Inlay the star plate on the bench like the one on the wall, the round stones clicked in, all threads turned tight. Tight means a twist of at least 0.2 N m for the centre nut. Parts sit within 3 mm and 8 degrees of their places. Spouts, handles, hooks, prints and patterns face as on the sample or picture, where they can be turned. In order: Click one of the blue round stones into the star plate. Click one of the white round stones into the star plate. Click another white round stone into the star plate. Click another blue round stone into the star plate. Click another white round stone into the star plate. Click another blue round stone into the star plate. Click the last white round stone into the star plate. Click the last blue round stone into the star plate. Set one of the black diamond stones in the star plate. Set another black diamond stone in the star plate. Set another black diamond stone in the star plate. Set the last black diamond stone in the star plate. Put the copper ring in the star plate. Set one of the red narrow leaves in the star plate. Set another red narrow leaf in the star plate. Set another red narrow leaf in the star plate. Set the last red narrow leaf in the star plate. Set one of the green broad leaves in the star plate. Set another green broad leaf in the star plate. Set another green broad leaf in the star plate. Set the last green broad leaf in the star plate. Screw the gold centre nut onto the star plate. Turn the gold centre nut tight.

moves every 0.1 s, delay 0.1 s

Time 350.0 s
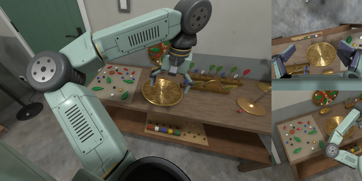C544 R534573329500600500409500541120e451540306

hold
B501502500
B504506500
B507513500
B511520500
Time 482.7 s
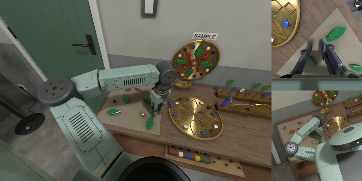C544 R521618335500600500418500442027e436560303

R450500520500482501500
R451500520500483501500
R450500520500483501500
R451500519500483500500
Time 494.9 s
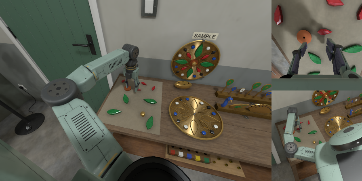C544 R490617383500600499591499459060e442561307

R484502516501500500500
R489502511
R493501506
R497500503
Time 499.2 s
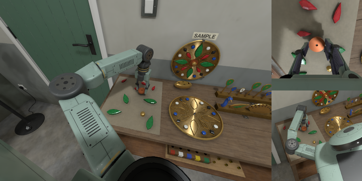C544 R515616372500600500591500460050e448557313

R548500473
R547500473
R547499474500499499500
R548499473
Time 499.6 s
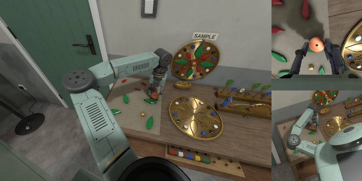C544 R530618362499600500592501461050e452558317

R548499473
R547499473
R547499473
R548500473500499500500
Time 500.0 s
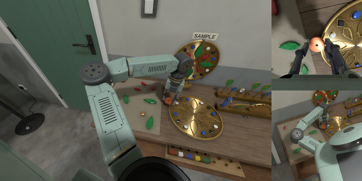C544 R550618351500600500592500462050e464556324

R545500475
R542499476
R536499480
R531499483
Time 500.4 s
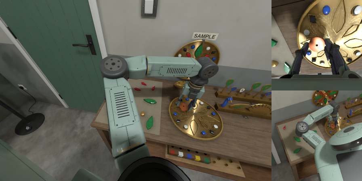C544 R569618341499600500593501463050e479554329

R523500487
R517500490
R512500494
R508499496
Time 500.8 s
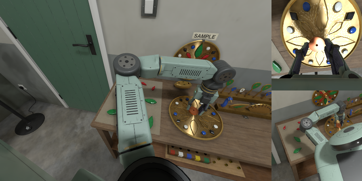C544 R579618335499600500593501463050e490553332

R504499498
R502499499
hold
hold
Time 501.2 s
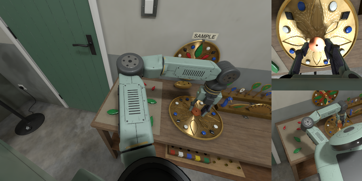C544 R582618333500600500593500463050e492553332

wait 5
R500501499
R500503499
R500503500
R500503500
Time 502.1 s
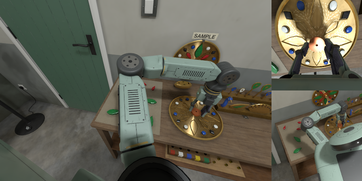C544 R582619333500600500593500463050e492553332

R500502500
R500502500
R500503500
R500505500
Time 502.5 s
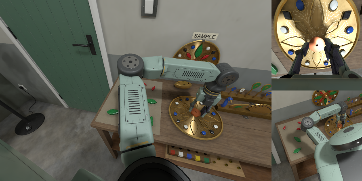C544 R582620333500600500593500463050e492554332

R500506500
R500507500e499507502
R500506500
R500505500
